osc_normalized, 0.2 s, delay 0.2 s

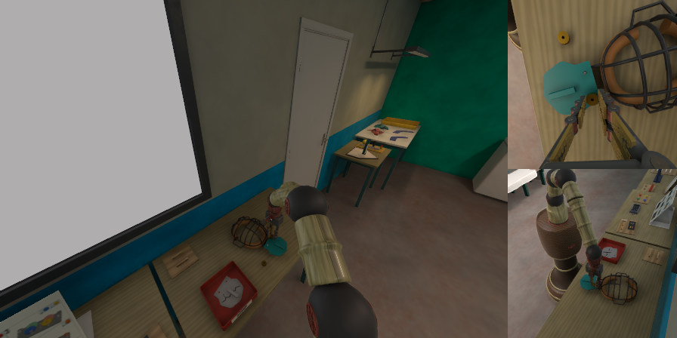R 685 -101 911, 0 0 -100, 87 50 0, 24. Base. Camera 67 168 1770, 83 -21 -51, -24 -97 0

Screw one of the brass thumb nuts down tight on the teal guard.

[0.002, -0.001, 0.000, -0.001, 0.000, -0.650, 0.69, 0.000, 0.000, 0.000]
